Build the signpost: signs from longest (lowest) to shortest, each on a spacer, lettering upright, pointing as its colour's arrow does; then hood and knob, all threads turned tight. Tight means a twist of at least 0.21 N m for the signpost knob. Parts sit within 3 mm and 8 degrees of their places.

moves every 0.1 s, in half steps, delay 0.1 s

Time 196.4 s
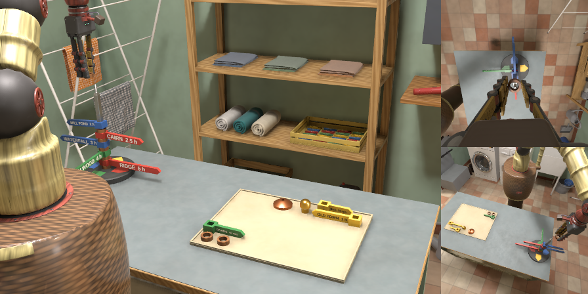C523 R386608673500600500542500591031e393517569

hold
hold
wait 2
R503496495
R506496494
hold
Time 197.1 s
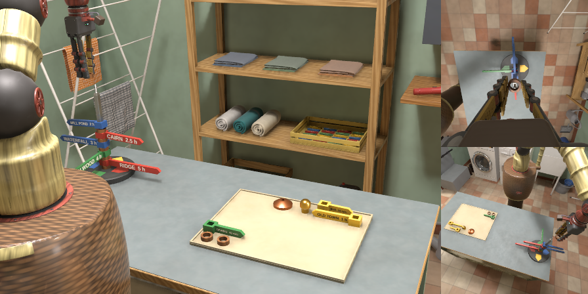C523 R386608673500600500542500591031e393517569

hold
hold
R512502491
R521510487
R528522484
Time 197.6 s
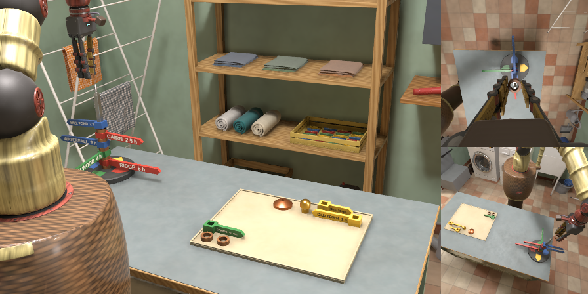C523 R387609673500600500542500591031e393516569

R527532486
R518536489
R508536493
R500526496
R500516496
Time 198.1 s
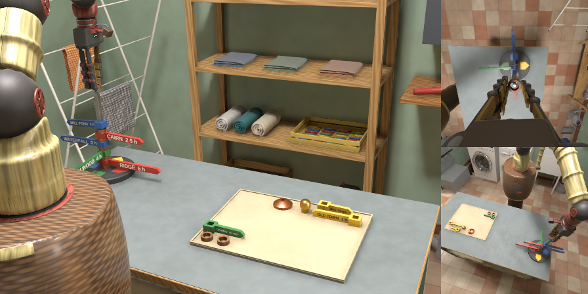C523 R392618671500600500542500591031e396517569

hold
R503498495
hold
hold
hold
